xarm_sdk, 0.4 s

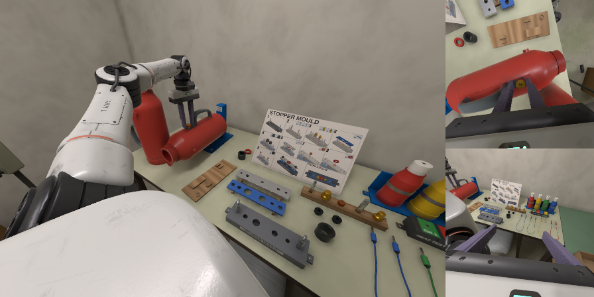R 164 -332 458, 71 46 -53, 52 -85 -4, 128. L 378 715 224, 0 0 -100, -99 -15 0, 34. Base. Head 54 35. Camera 122 71 547, 48 66 -57, 81 -59 0
right.set_servo_cartesian([164.4, -331.8, 458.0, -175.5, -57.8, 27.6])
right.set_gripper_position(850)
left.set_servo_cartesian([378.3, 714.7, 223.6, -180.0, 0.0, -81.6])
left.set_gripper_position(226)
base.move(0.0, 0.0, 0.0)
head.move(54.1, 35.0)

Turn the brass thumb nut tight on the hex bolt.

right.set_servo_cartesian([164.7, -332.0, 458.0, -175.5, -57.8, 27.6])
left.set_servo_cartesian([377.9, 714.8, 223.1, -180.0, 0.0, -30.8])
base.move(-0.1, -0.1, 0.0)
head.move(53.9, 35.0)
